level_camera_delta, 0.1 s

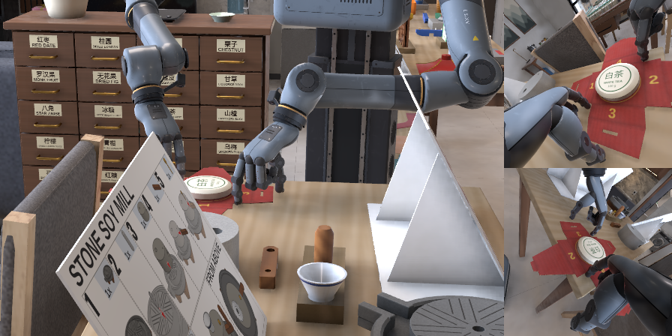R -170 536 1641, -3 100 7, 45 7 -89, 52, tips 17 1 124, 28 94 125, 6 44 75, -13 40 67. L 23 537 1501, 5 100 4, 76 -6 64, 51, tips 17 -1 124, 28 -94 125, 6 -44 75, -13 -40 67. Base. Camera 555, 0 31 95, 100 -1 0

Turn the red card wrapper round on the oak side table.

R500502489501499501501t500501500i500502500m500500500r500500501 L512502502501497499499t500500500i500503501m500500500r500500500 B500500500
